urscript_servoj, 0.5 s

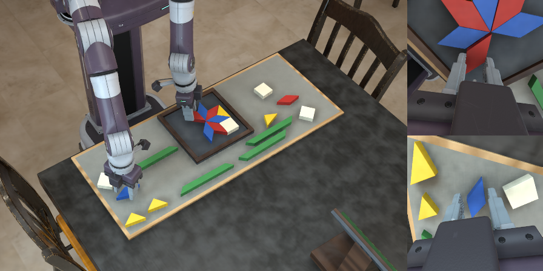R joints 17 67 13 57 0 42 48, 557 -337 40, 0 0 -100, -90 -43 0, 41. L joints -34 43 34 78 -17 25 95, 423 -22 49, 7 10 -99, 71 -70 -2, 30. Torso joints 731. Base. Camera 1433 -734 1488, -50 38 -78, 58 82 3
servoj([0.2902, 1.1760, 0.2297, 0.9989, 0.0014, 0.7375, 0.8318]) # right
rq_move(143) # right
servoj([-0.5927, 0.7589, 0.6005, 1.3565, -0.2973, 0.4337, 1.6562]) # left
rq_move(173) # left
set_torso([0.731])
set_base([0.000, 0.000, 0.0000])

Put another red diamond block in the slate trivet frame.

servoj([0.2903, 1.1910, 0.2307, 0.9889, 0.0005, 0.7272, 0.8325]) # right
servoj([-0.5874, 0.7735, 0.6089, 1.3484, -0.3091, 0.4175, 1.6635]) # left
rq_move(191) # left
